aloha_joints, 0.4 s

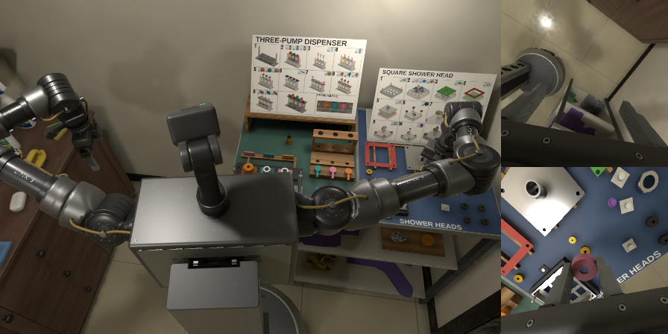R joints 106 80 -118 72 -79 7 -58, 384 -704 970, 0 0 -100, -64 -77 0, 34. L joints 149 60 -132 128 -84 28 -113, 380 420 1167, 0 0 -100, 99 16 0, 110. Torso joints 798. Base. Camera -353 -112 2057, 59 4 -81, -1 -100 -6
[2.603, 1.049, -2.310, 2.226, -1.461, 0.481, -1.965, 1.00, 1.853, 1.390, -2.068, 1.250, -1.379, 0.117, -1.017, 0.31, 0.798, 0.000, 0.000, 0.000]

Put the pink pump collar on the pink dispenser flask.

[2.598, 1.052, -2.311, 2.229, -1.456, 0.474, -1.962, 1.00, 1.924, 1.415, -2.016, 1.680, -1.469, 0.049, -1.309, 0.28, 0.801, 0.000, 0.000, 0.000]
